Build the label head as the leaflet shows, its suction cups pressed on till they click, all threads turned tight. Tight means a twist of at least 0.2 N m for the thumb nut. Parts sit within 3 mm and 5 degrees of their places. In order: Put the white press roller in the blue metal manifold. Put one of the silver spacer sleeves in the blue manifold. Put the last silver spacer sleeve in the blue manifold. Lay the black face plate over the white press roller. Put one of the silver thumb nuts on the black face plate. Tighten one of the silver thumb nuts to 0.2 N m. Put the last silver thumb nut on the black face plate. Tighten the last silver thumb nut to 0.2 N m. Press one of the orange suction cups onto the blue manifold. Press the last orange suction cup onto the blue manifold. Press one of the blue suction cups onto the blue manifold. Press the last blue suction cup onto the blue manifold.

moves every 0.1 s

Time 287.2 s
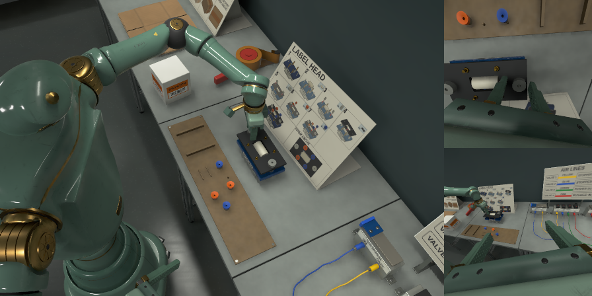C553 R492686307566541563570495429110e407713254 L526763457500600500486500599044e467688495

hold
hold
L499500500500483500497
L499500500500467500500
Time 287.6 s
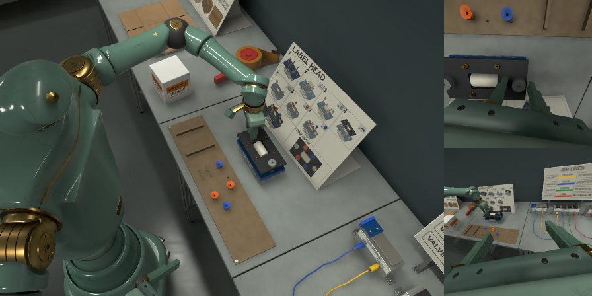C553 R492686307566541563570495429110e407713254 L526763457500600500471500596041e467688495

L499500500499459500500
L500499500499459500500
L500499500500459500500
L499498500500461501500
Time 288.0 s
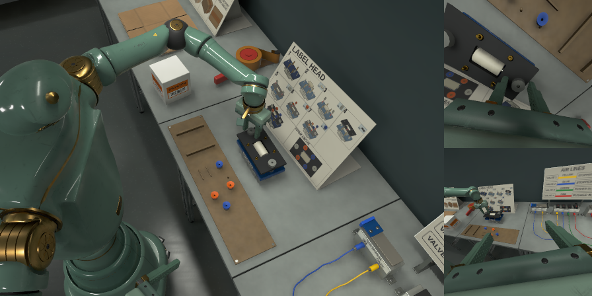C553 R492686307566541563570495429110e407713254 L526763457500600500422500563041e467689496

L498491498498473500500
L497483495496486500500
L491484487493490500500
L486490479491487501500
